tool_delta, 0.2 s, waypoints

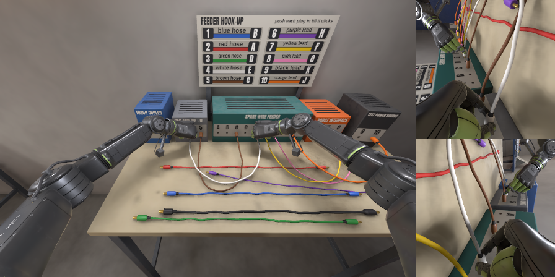R 229 452 599, -4 69 72, -100 1 -6, 2, tips 15 34 124, 16 58 126, 7 45 63, -11 43 56, -22 42 51. L -86 453 599, 2 69 73, -100 -1 4, 2, tips 16 -35 124, 16 -59 125, 7 -45 63, -10 -43 56, -22 -41 51. Base. Camera 517, 0 62 79, 100 0 0

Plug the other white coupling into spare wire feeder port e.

R491498508500499500498t503534484i507464480m500500501r500500500l501499500 L491502508500499500498t502469485i507531484m500500500r500500500l501501501 B500500500
